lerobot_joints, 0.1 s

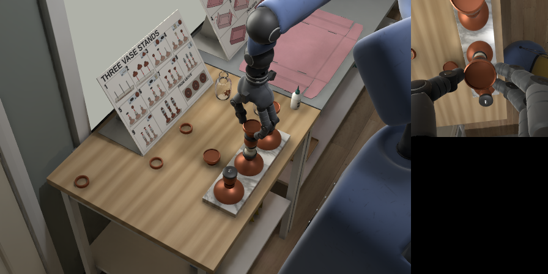R joints 115 40 -121 131 -67 5 -8, 572 -191 206, 0 0 -100, -100 -8 0, 47, tips 0 -36 176, 15 34 178, -15 34 178. Torso joints 768. Base. Camera -178 660 1399, 50 -45 -74, -66 -75 1
{"j1.pos": 115.3, "j2.pos": 40.5, "j3.pos": -121.1, "j4.pos": 131.3, "j5.pos": -67.4, "j6.pos": 5.3, "j7.pos": -8.1, "grip.pos": 31, "thumb_x.pos": 0.0, "thumb_y.pos": -35.8, "thumb_z.pos": 176.5, "index_x.pos": 15.2, "index_y.pos": 33.9, "index_z.pos": 178.3, "middle_x.pos": -15.2, "middle_y.pos": 33.6, "middle_z.pos": 178.1, "t1.pos": 767.7, "forward.pos": 0.0, "left.pos": 0.0, "turn_left.pos": 0.0}

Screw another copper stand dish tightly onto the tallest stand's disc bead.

{"j1.pos": 114.7, "j2.pos": 40.9, "j3.pos": -120.4, "j4.pos": 131.0, "j5.pos": -68.3, "j6.pos": 5.6, "j7.pos": 16.5, "grip.pos": 21, "thumb_x.pos": 0.0, "thumb_y.pos": -26.2, "thumb_z.pos": 174.6, "index_x.pos": 15.2, "index_y.pos": 27.3, "index_z.pos": 176.8, "middle_x.pos": -15.2, "middle_y.pos": 27.2, "middle_z.pos": 176.8, "t1.pos": 768.0, "forward.pos": 0.0, "left.pos": 0.0, "turn_left.pos": 0.0}
